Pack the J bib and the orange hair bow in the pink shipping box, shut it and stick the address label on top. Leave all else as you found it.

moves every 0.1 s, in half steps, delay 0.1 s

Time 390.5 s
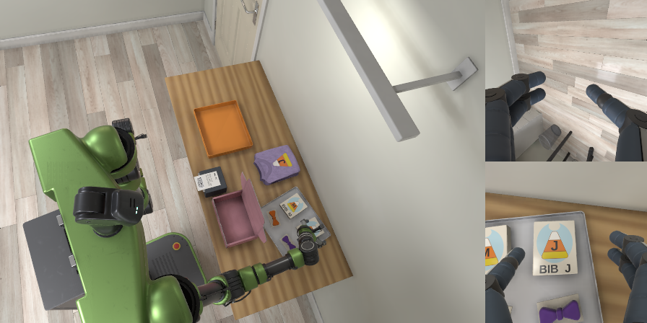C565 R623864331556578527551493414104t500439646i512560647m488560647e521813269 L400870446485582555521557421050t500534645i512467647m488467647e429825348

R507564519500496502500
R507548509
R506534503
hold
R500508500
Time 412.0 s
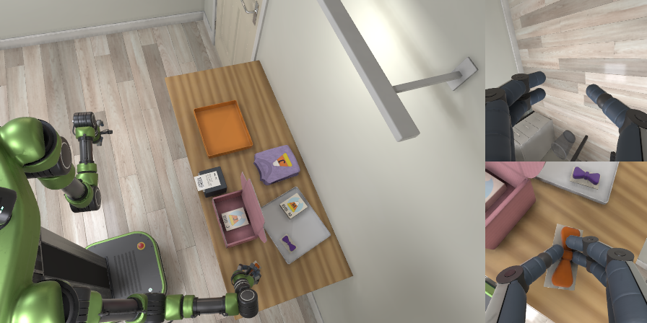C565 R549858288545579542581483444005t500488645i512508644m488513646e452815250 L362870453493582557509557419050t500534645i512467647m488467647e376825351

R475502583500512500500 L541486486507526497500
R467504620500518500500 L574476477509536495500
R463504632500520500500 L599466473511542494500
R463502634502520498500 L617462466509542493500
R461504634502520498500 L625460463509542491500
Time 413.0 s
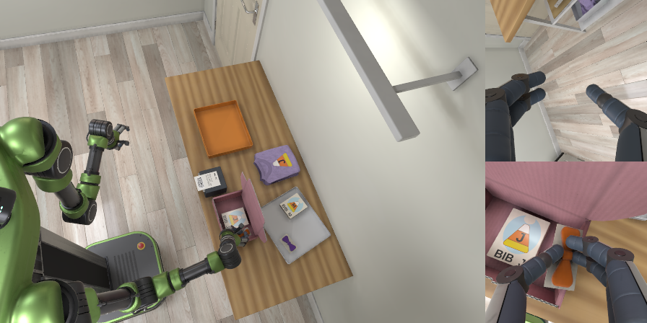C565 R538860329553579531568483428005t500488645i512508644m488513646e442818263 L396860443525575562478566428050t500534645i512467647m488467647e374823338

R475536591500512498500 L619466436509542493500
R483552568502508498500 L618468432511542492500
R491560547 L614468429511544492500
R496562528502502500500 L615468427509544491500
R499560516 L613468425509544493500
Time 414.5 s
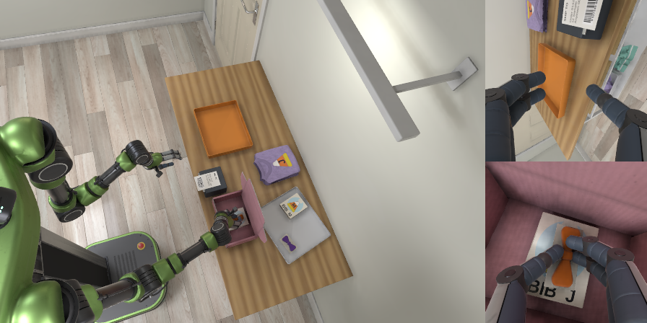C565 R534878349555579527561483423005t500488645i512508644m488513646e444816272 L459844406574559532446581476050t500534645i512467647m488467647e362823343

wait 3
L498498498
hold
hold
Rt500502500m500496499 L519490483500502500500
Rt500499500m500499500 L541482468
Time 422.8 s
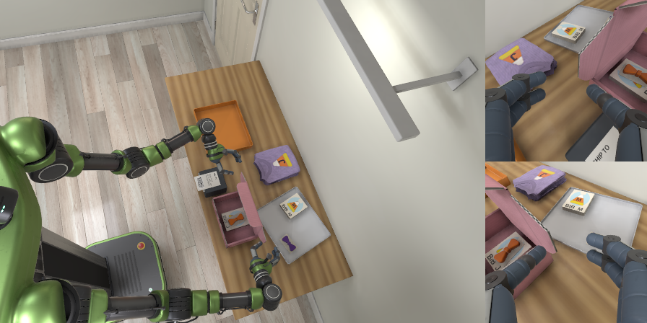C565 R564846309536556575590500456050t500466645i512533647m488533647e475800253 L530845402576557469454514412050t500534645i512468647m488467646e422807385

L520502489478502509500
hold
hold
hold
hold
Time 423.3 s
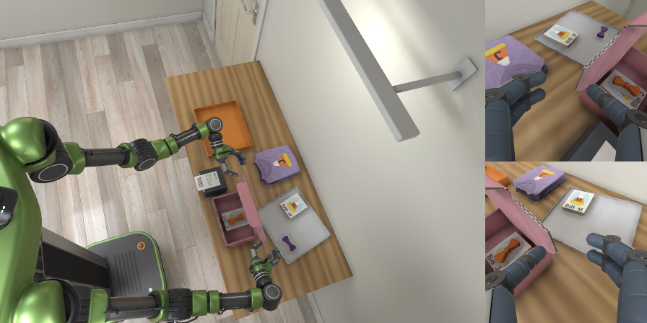C565 R564846309536556575590500456050t500466645i512533647m488533647e474800253 L534846400573556461453500412050t500534645i512468647m488467646e430799390

R492498513t500505500i500495500m500495500 L501498484t500495500i500505500m500504501
R486498526 L503498468
R480498539502498498500t500505500i500495500m500495500 L507498457498502498500t500495500i500505500m500505500
R479498543t500505500i500495500m500495500 L507498453t500495500i500505500m500505500
R479498543t500505500i500495500m500495500 L511496453t500495500i500505500m500506500
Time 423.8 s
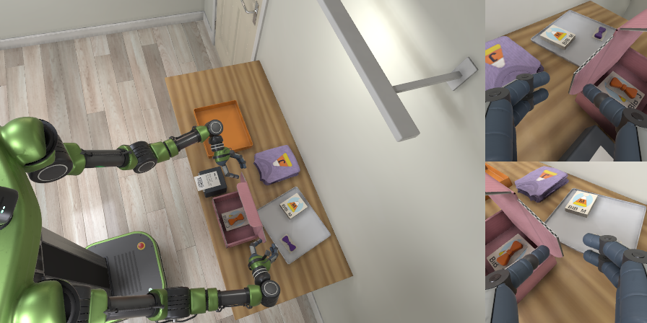C565 R562846313536555575590500457040t500471645i512528647m488528647e473801254 L535846396573555460452500412040t500529646i512472647m488471647e430800388

R481500542502498498500t500505500i500495500m500495500 L511498455498502498500t500495500i500505500m500505500
R485498530t500505500i500495500m500495500 L508498465t500495500i500505500m500505500
R489498519504498499500t500505500i500495500m500495500 L501500478t500495500i500505500m500505500
R491498509t500505500i500495500m500495500 L496500487499500496500t500495500i500505500m500505500
R491498503t500505500i500495500m500495500 L493498493t500495500i500505500m500505500
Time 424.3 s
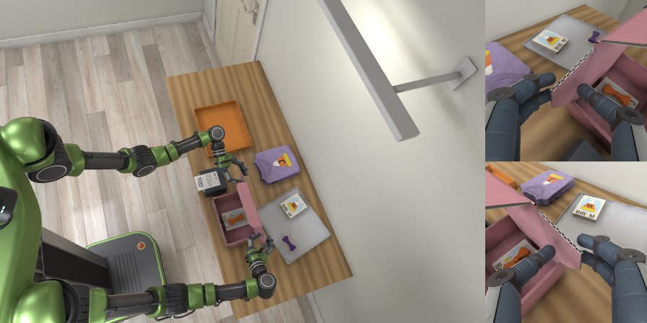C565 R560846319536554576591500458025t500479645i512521647m488521647e471803257 L537846389573554459452500413025t500521645i512480647m488479647e430802385

R490498500502502498500t500505500i500495500m500495500 L491498494499498496500t500495500i500505500m500506500
R488498498504504499500t500505500i500495500m500494500 L491498494499496496500t500495500i500506500m500506500
R488500498504506499500t500505500i500495500m500494500 L489498494499494496500t500495500i500506500m500506500
R488498498504506499500t500505500i500495500m500494500 L489498494499494496500t500495500i500506500m500506500
R488498498505506497500t500499500i500495500m500499499 L489498494499494496500t500495500i500506500m500501499
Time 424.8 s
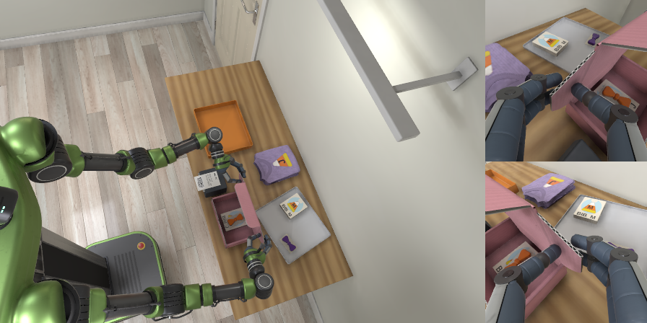C565 R558846320537552577590500456011t500486646i512514647m488515647e468805257 L535846388576552460453500412011t500514646i512488647m488485647e427804383

R486500500505508497500t500499500i500495500 L489500492497492495500t500500499i500506500
R484500499505512497500i500495500 L487500490497488495500t500501500i500506500
R480500501507518497500i500495500 L484500487497482493500t500494498i500503498m500508498
R475498502507522495500t500503499i500498499m500497499 L482498483497478493500t500488495i500506496m500512496
R473500504507524495500t500508497i500496498m500492498 L483500481497476491500t500484493i500508495m500516495
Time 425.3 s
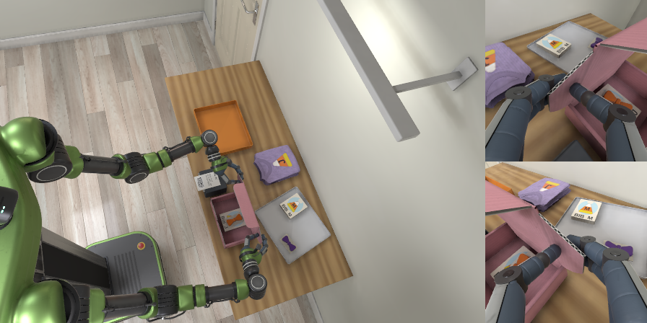C565 R556846320544549575586500449009t500485646i512507647m488516647e462809256 L534846387580549465460500408005t500512645i512495646m488485647e422809380

R474500508507526495500t500513495i500492496m500488496 L485498479497474491500t500486494
R476500510509526495500t500513494i500491495m500486495 L485500477495474491500t500488495i500509496
R476502512509528493500i500490495m500486495 L486502475496472489500i500510495
R473502514511530492500t500509496i500489495 L486504472496470487500
R471502518512530490500t500507497i500488495 L487504470496468485500t500491496m500513495
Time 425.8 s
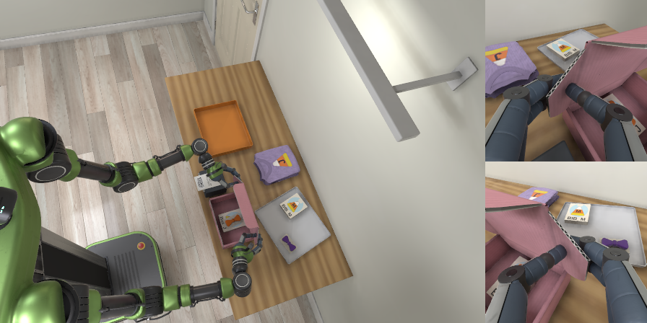C565 R552847321559544568576500435000t500493643i512506646m488513646e449816255 L531847383588544479477500403000t500507644i512494646m488487647e411816372

R471502520512532490500 L487504466499468484500
R472504524510532487500t500505498i500487494 L491504466499468484500t500493497i500514494
R474504524510532487500 L493506467499470484500i500515493m500509496
R474506522510528487500 L491508468499472484500
R473510520510524487500i500486493m500491496 L489510468501476484500t500491496i500515493m500505498
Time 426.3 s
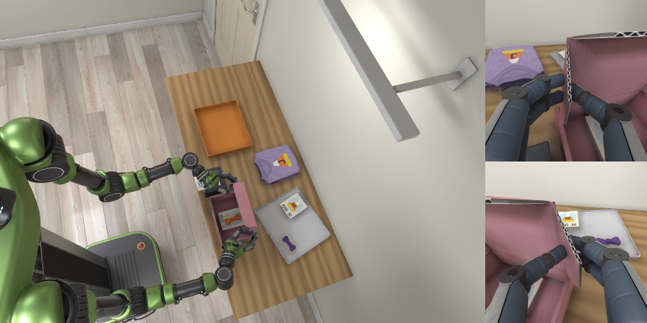C565 R548847323575534556560500420000t500493642i512507646m488510645e434822255 L529847379594534499499500400000t500507644i512492646m488492645e399822364

R473512518508522485500 L487514470501478484500i500513494
R473514516508520485500i500485493m500494498 L489514470502480486500
R480512513506516491500 L492514476502486490500
R488510510503508494500 L495510483
Rt500507497i500486493m500496498
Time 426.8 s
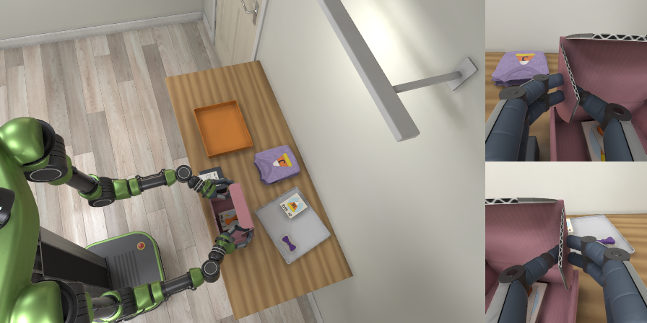C565 R543848325585524546547500412000t500492643i512507646m488508645e425824254 L527848375596524514514500401000t500507644i512490646m488492645e390824358

hold
hold
Ri500484493m500496499 Lm500504498
hold
R499504508500500502500 L501506494
R498504512500502502500 L498506500500506502500
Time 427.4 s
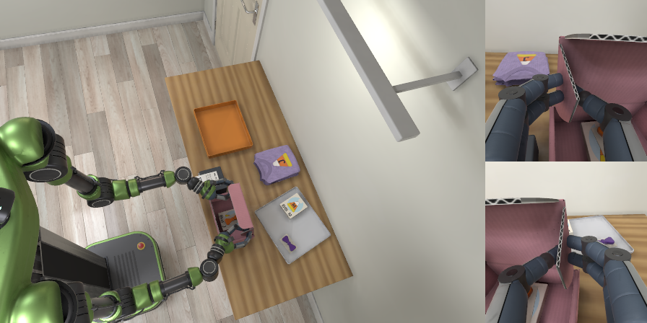C565 R543849326586523545546500411000t500492643i512508646m488508645e424824254 L527848375596524515515500401000t500507644i512489646m488491645e389824358

R490510511500504498500 L492512499500506498500
R483518507501504494500 L483518495501506496500t500492496i500517493m500504499
R473528504503504492500i500485494m500497499 L475528490503502492500i500519492
R469534501504502490500 L472534487502500490500i500517493
R470540499504502490500 L472540485502498490500i500515494
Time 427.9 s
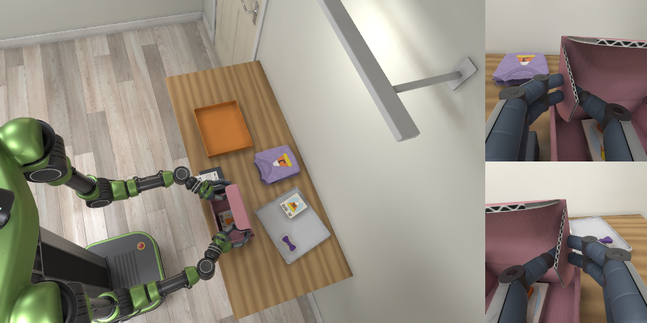C565 R541850326588520542543501410000t500492643i512508646m488508645e421824253 L524850375597520513514500401000t500507644i512490646m488491645e388824358

R472544500504502490500 L474544486502498490500
R475546502504502490500 L478546486502498490500
R478546501501500492500 L480544489503500492500
R480544501501498492500 L481542489503502492500
R480540499501498494500 L483540491503502492500
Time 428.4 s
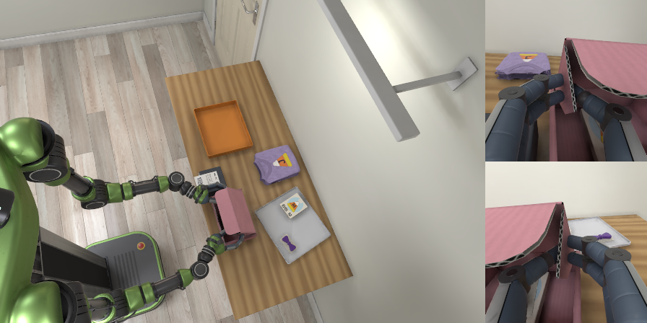C565 R536857324590512541541501409000t500491644i512508646m488508645e417825252 L519857373598512516516500401000t500508644i512490645m488492645e384825356

R482538499501498494500 L485536492
R486532498 L487530494501502496500
R490526498500498498500t500507497i500484492 L491524494
R492522499i500483492 L492520497t500491495i500516494m500503499
R494518501 L496516497
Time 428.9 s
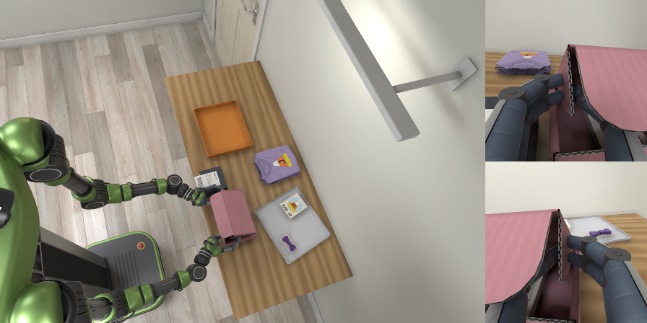C565 R533863323591508541541500409000t500491644i512507645m488508645e417825252 L516863373598508516516499401000t500508644i512491645m488492645e383825356

R496512501 L499510496502502500500
hold
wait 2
L501500496
Rt500503499i500492497m500499500
R496502501t500499500i500500501m500501500
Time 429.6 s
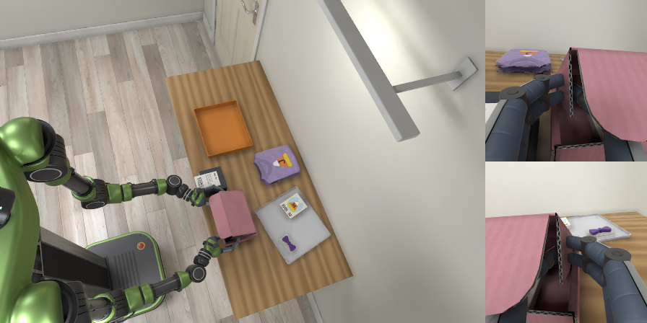C565 R532864323591508541541501409000t500491644i512507645m488508645e417825252 L516864373598508516516500401000t500508644i512491645m488492646e384825356

R486502498t500498500i500502500m500502500
R473500492t500497500i500502500m500503500 Li500516493
R451496480t500496500i500502499m500503500 Li500517492
R433494465t500494501i500504499m500505500
R429488438495496507500t500494501i500505499m500506500
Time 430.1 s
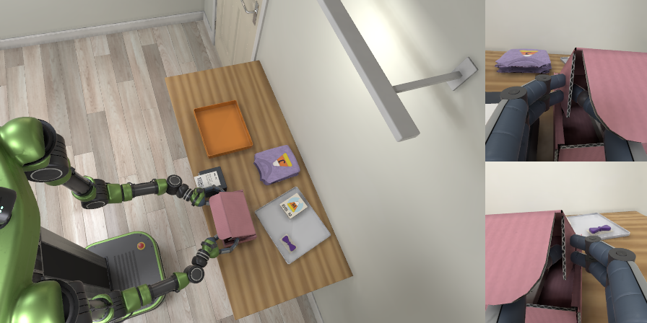C565 R530864322591509541542500409008t500488644i512513647m488512646e414825250 L516864373598508516516500401000t500508644i512493645m488491646e384825356

R442480416489494517500i500505500m500505500
R483460412483492528500t500497501i500503501m500503501
R526440427478492535500 Lt500489495i500514494
R561418461476492539500 Li500510496m500506497
R575408498474494538500t500515496 Li500507497
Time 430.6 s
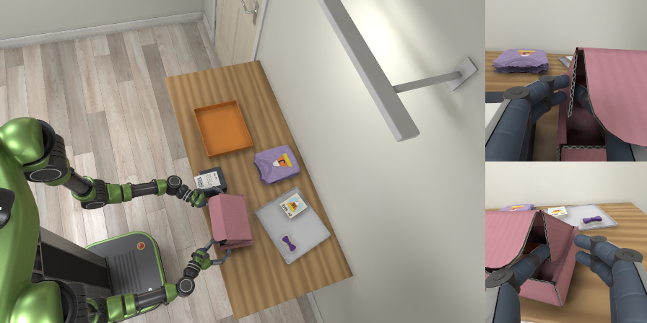C565 R521859309587522545546499411033t500468648i512518646m488519647e401824246 L516864371599508514514500401000t500513645i512497644m488494645e384825356

R574414546473492540500 Lt500486494i500509496
R568430584474492538500t500502499
R558452610473492540500t500499501
R549470625476492539500
R540486632476492539500
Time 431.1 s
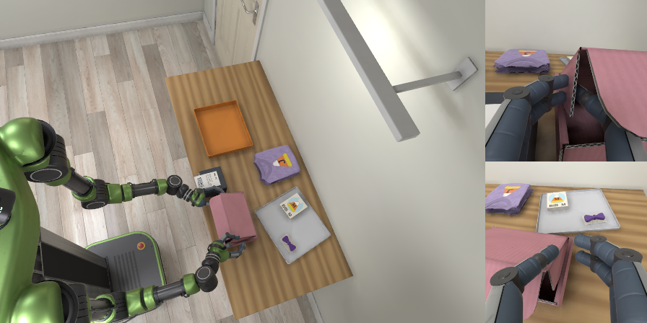C565 R535846317574551543552496414019t500482645i512518646m488519647e421824252 L516864372599508515515500401000t500511645i512496644m488495644e384825356

R535496635476492539500
R529504636475490541500
R525510638475490541500
R512522631475490541500
R497536621476490539500
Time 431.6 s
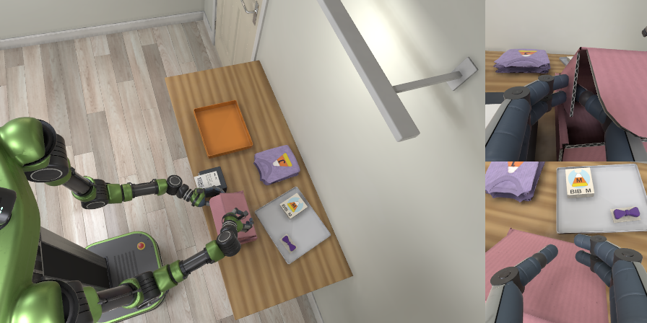C565 R542846343555576536557497418020t500481646i512518646m488519647e446816268 L516864372598508515515500401000t500511645i512496644m488495644e384825356

R480548590476490539500 Li500508496m500506497
R465552555478490537500
R464548523484494526500
R467540505492496515500
R476528496
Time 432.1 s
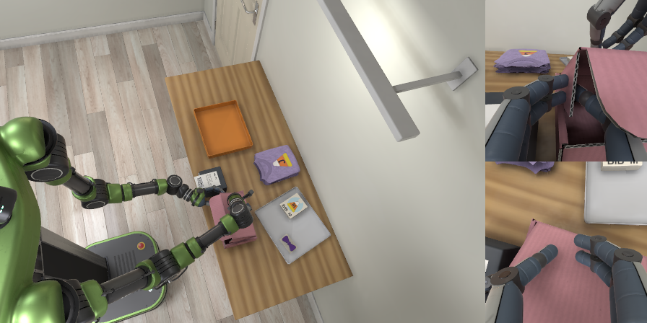C565 R539855360532592525563499422020t500481646i512518646m488518647e461802283 L516864372599508515515500401000t500510645i512496644m488495644e383825356

R485518496
R490510496
hold
Rt500499500
hold
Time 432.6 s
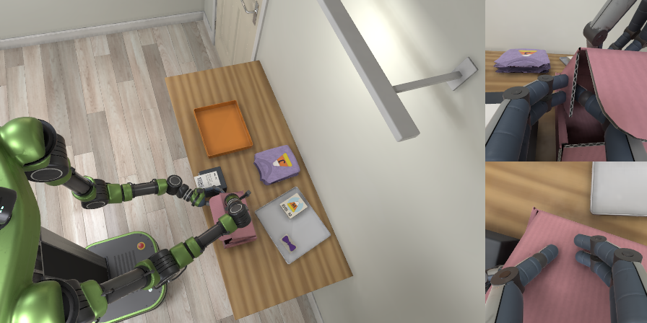C565 R536859360529593524563500423020t500482646i512518646m488519647e460803283 L516864372598508515515500401000t500510645i512496644m488495644e384825356

Rm500499500
Li500508497m500507496
R497502491500502500500 Lt500493497i500504498m500504498
R499502482500504500500 L496498497t500499500i500501500m500500501
R500502476500506500500 L490498496t500502500i500499500m500498500
Rt500499500 L479496495t500503500i500497500m500497500
L460496494t500503500i500496500m500496500
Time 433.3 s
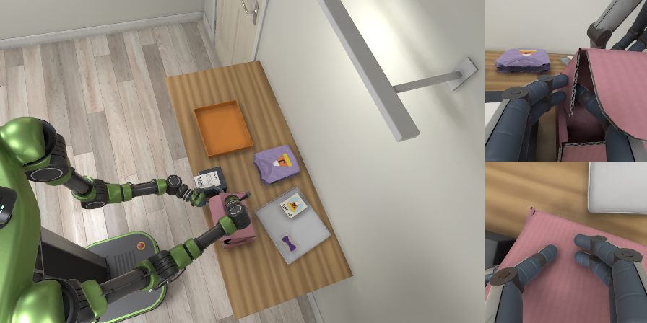C565 R536859358530592523562500422020t500481646i512518646m488517646e459804282 L516865372598509515515500401002t500513645i512495645m488494644e383825356

L435494490t500506500i500491501m500493501
Rt500501500 L412490482t500506500i500491502m500492502
Rt500501500m500502501 L389486470i500492502m500493502
L393482449500504498500t500501500m500495501
Rm500503501 L413476420501506494500
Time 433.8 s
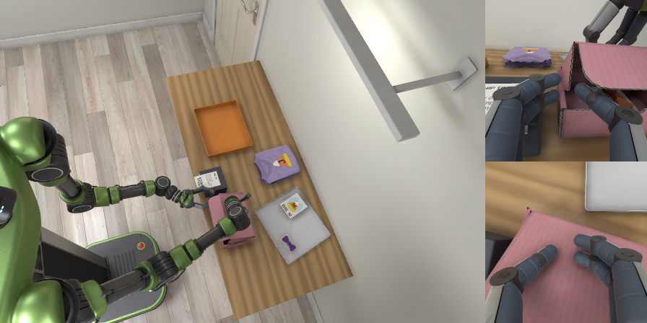C565 R536859357530593523561500421019t500481646i512518646m488516646e458805281 L501863369598509515515500401018t500520645i512484646m488484646e371825352

L451462397501510492500i500498500
L487446387501512492500
L519432392499512492500m500499500
Rm500503500 L544426402499514492500
L558440426499514492500
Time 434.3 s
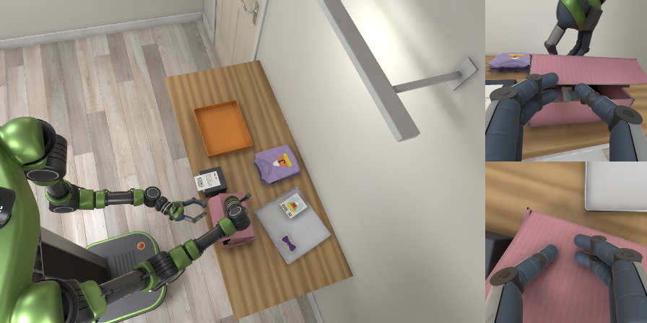C565 R536859357530593523561500421020t500481646i512518646m488518647e459805282 L495854350599505509509500400020t500519645i512482646m488482646e357823350

R498500498 L563466457501514492500
L557496485501510492500
Rm500499500 L541518498
Rm500498500 L526526504
L514528504500502500500
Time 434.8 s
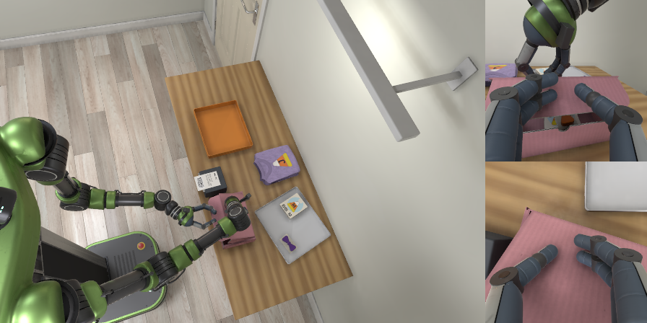C565 R536859357530593523561500421021t500481646i512518646m488520647e458805281 L506850343600500502502500400020t500519645i512482646m488482646e367824353

R496502499 L510528504500502500500
L512532504500500498500
R496504499 L514534502501500494500m500499501
R496504497m500498500 L516536502499500492500
R496506497 L516534502500500488500
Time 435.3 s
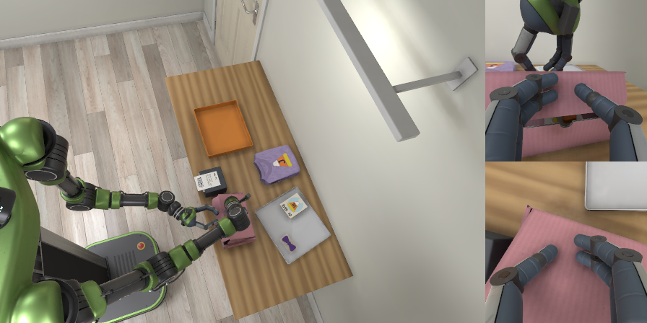C565 R536860357530592523561500421020t500481646i512518646m488519647e458805281 L508856344600498501501500400020t500519645i512482646m488483646e372825353

R494506497 L515530504500500486500
R492508497 L510528504500500486500
R490512496 L504524503m500497501
R490518496 L496524499
R490520496m500498499 L492520497m500496502
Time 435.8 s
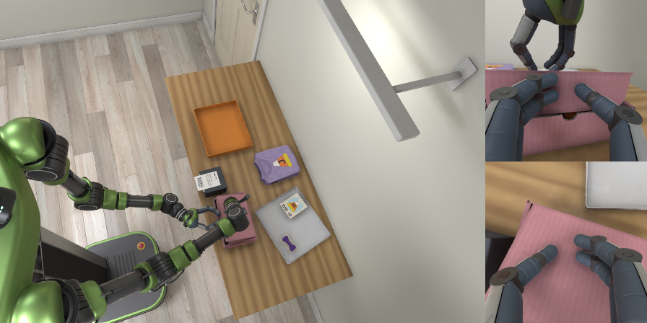C565 R535861357530592523562500421020t500481646i512518646m488519647e458806281 L510862344599490501501500400019t500519645i512482646m488484646e379825354

R490522496 L485516496m500495502
R490524496m500498500 L477508492
R490526498 L465500488m500495502
R490524498m500498500 L452492484
R494520499 L441486489m500501500
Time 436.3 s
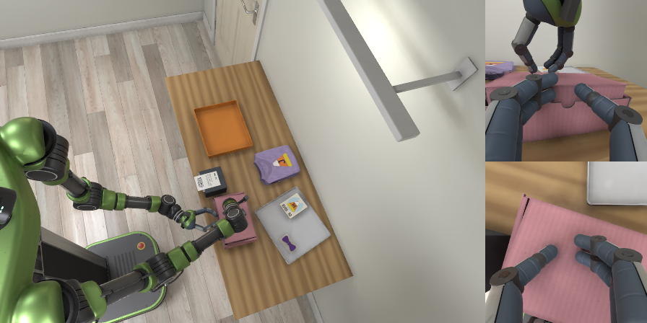C565 R534865357530593523561499421020t500481646i512518646m488518646e457806281 L506865343599490501501500400021t500519645i512482646m488480648e378825354

R494518499 L439484499m500502499
R496516499 L447482512
R496514499 L460484522
R498512500 L472488522
L483492516
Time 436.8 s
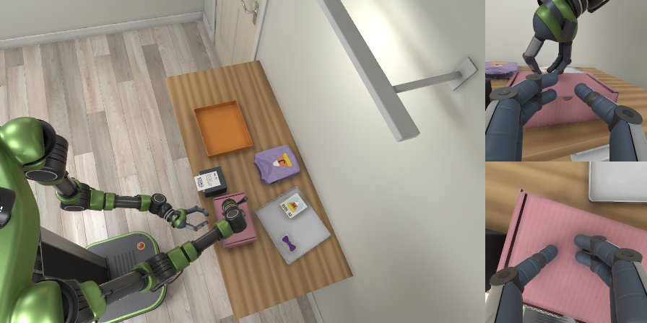C565 R534867357530592523562499421020t500481646i512518646m488518646e457806281 L496862344599490501501500400020t500519645i512482646m488481647e367824353

Rm500498501
Rm500498501
R496508499
L500500500
hold
Rm500499502
hold
L500500500
hold
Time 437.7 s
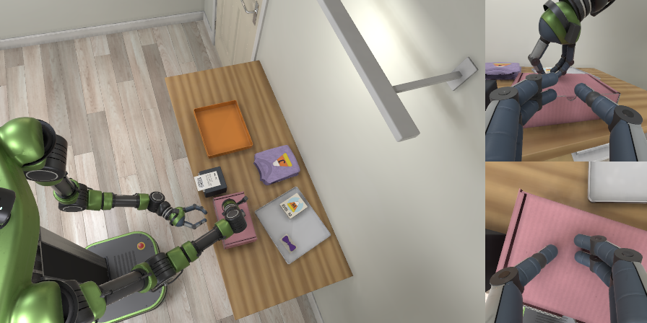C565 R534867356531592523561499421020t500481646i512518646m488517647e457806281 L495861346599490501501500400020t500519645i512482646m488481647e365824352

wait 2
R498498500 L495500507513502506500
R498484500502502502500m500500501 L491502517526502512500
R499466496507508509500 L483504528540502518500
R502450490514518514500 L480506535543502521500
R508444475521526522500m500500499 L476508537545502523500
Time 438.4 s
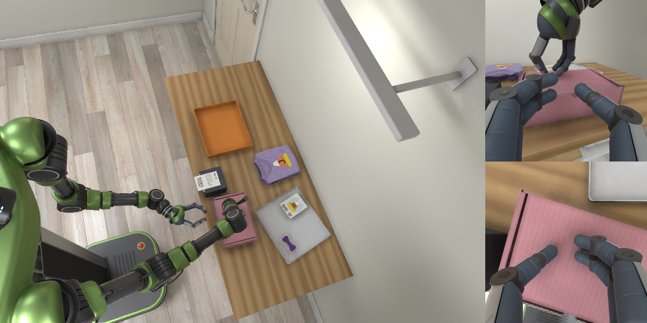C565 R534866357529593523561500421020t500481646i512518646m488518648e457806281 L494862348600494499500511401020t500519645i512482646m488481647e363824351

R512450463525532524500 L476508539545502523500
R520462451526534526500m500501499 L476510539545502523500
R523470445526534526500 L477510541545502523500
R525480441526534528500 L477510541543502521500
R524484439526534528500 L477510541543502521500
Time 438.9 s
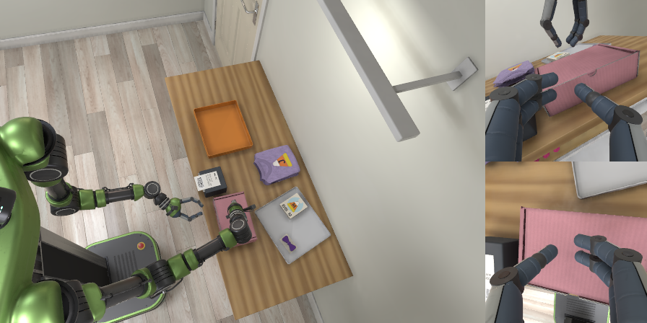C565 R536857350520593532542521412020t500481646i512518646m488518647e457809274 L490864355599510498494540408020t500519645i512482646m488481647e357823348

R524486437526534528500 L475510541543502521500
R524486437526534526500 L476508539545502523500
R524488437526534526500 L478508539545502523500
R524490439526534526500 L478508539545502523500
R521490445526536528500 L479510541545502523500
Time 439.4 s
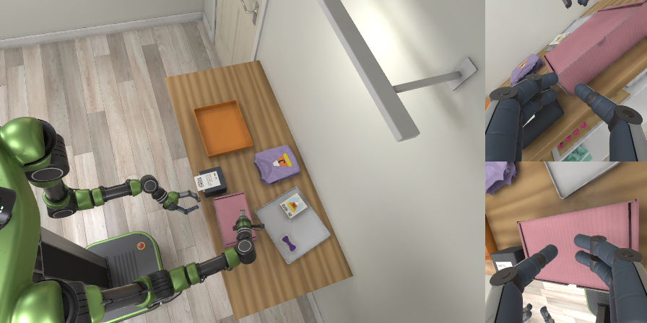C565 R541854338511589544515543411020t500481646i512518646m488518647e457811267 L485867363597525501485563424020t500519645i512482646m488481647e355822346

R517492454524534526500 L479510541545502523500
R511494469517524519500 L479510541545502523500
R504496485511514510500 L481508542545502521500
L483508542543502521500
L487506545543502521500
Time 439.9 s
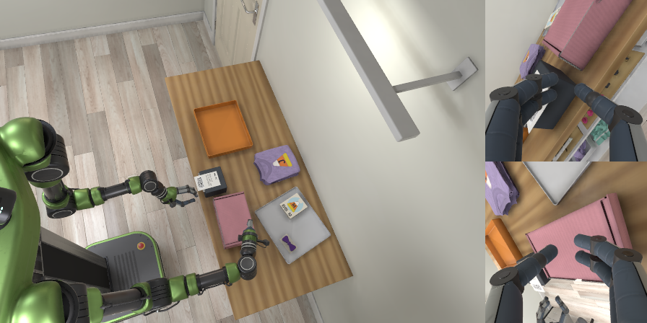C565 R545853330507583555490556418020t500481646i512518646m488518647e455813261 L481869371592538509472580447020t500519645i512482646m488481647e355822346

L493504545543502523500
L497502544545502523500
L504498541545502523500
L507498535543502521500
L516498539532502515500
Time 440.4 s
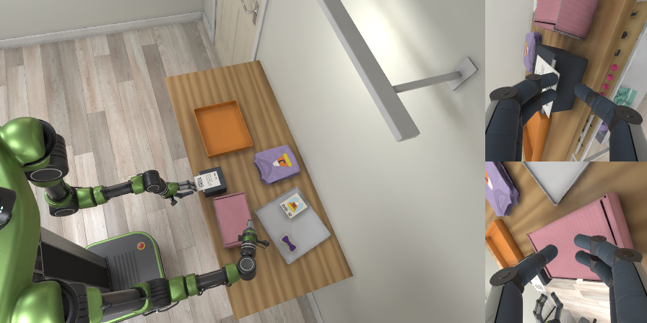C565 R545853330508583556489556418020t500481646i512518646m488518647e455813261 L480870380586547520458587472020t500519645i512482646m488481647e357823348

L524498540
L527498537
L520498527
L512498514
hold
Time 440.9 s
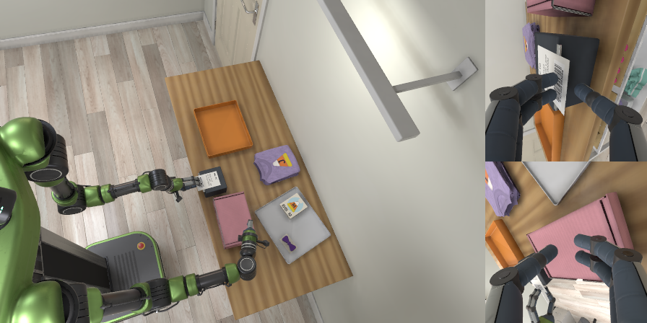C565 R545853330508583556489556418020t500481646i512518646m488518647e455813261 L484870388583550526452587485020t500519645i512482646m488481647e364824350

hold
hold
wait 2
Lt500495500i500505500m500506500
hold
Lt500495500m500506500
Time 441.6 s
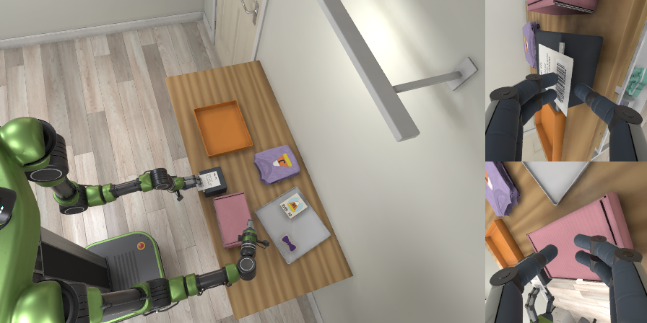C565 R545853330508583556489556418020t500481646i512518646m488518647e455813261 L485870388583550526452587485018t500518645i512483646m488482647e365824350

Lt500495500i500505500m500506500
Lt500495500i500505500m500506500
Lt500495500i500505500m500506500
Lt500495500i500505500m500501499
Lt500495500i500500499
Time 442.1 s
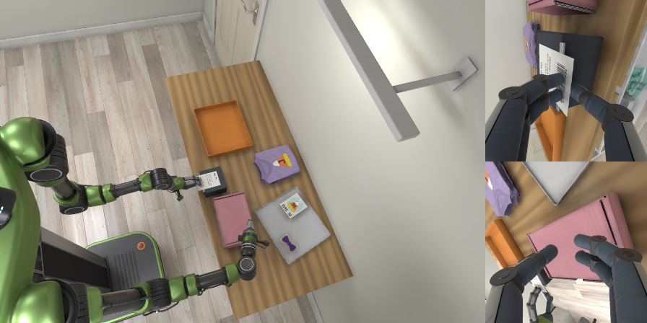C565 R545853330508583556489556418020t500481646i512518646m488518647e455813261 L485870388583550526453587485003t500510645i512490647m488490648e365824350

L498498500t500497499i500503499m500505498
L498492500t500496497i500505497m500508497
L500480500t500496497i500507498
L498466500t500494497i500507498m500509498
L498438498t500493497i500507498m500509497
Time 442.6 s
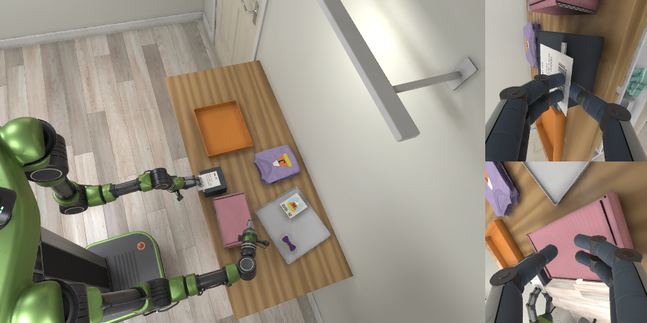C565 R545853330508583556489556418020t500481646i512518646m488518647e455813261 L485869388583550526453587485000t500508645i512491646m488491647e365824350

L499406496500502500500t500493497
L509384483
L532382467
L556404442500502500500
L579436423
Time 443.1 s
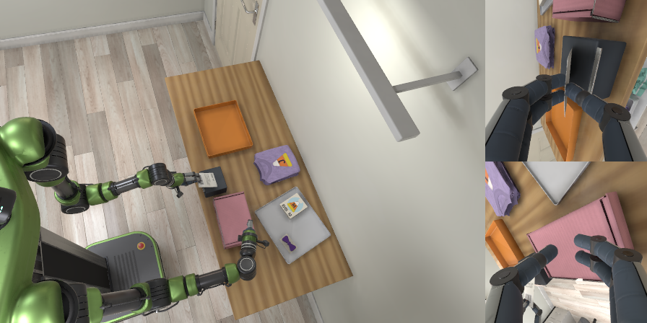C565 R544852330508583556489556418020t500481646i512518646m488518647e455813261 L486853387583550526452587485000t500506644i512493646m488494647e367824351

L592466407500504500500
L599486400
L599498396
L599506396
L599510398
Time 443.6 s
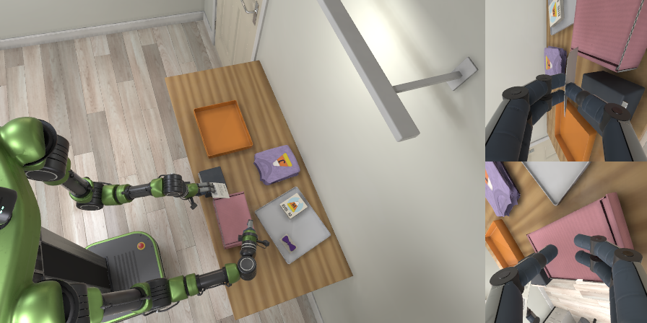C565 R545853330508583555489556418020t500481646i512518646m488518647e455813261 L504845370583550525452587486000t500506644i512493646m488494647e383825354

L599512398498504500500
L592512405
L580510415
L558506438500504500500
L534502463
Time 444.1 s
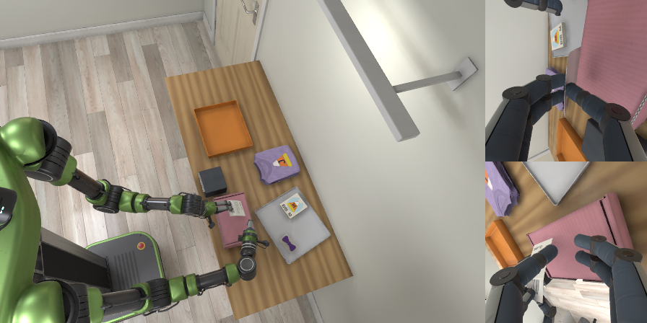C565 R545853330508583556489556418020t500481646i512518646m488518647e455813261 L523847351583550524452586486000t500506644i512493646m488494647e401821350

hold
hold
hold
hold
hold
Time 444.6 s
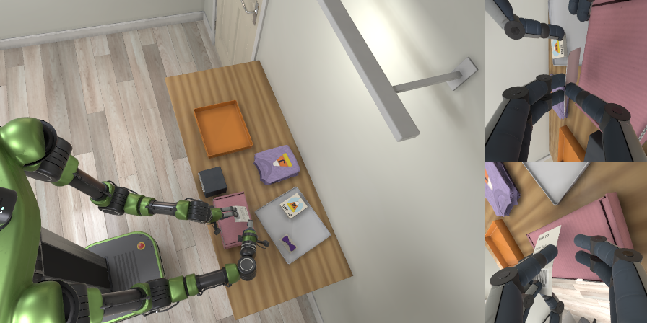C565 R545853330508583556489556418020t500481646i512518646m488518647e455813261 L528848346583550523451586487000t500506644i512493646m488494647e406820349

hold
L496498501
hold
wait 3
R497498504500498500500 L490512498
R495496507 L482526497
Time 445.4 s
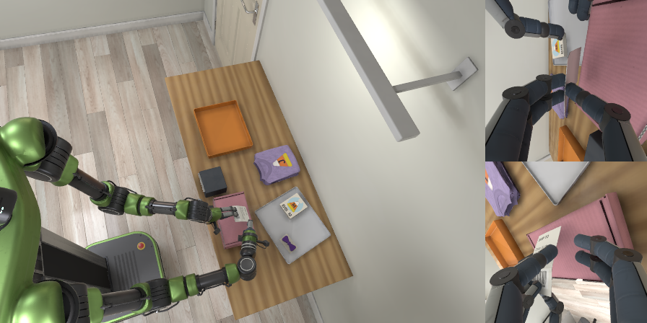C565 R545853330508583556489556418020t500481646i512518646m488518647e455813261 L528848346584550522451586487000t500506644i512493646m488494647e405820349

R494498515 L477544494
R488504524 L475554494
R480520548 L471562493500500502500
R473534569 L469566493497500506500
R466544586 L469558493496500510500
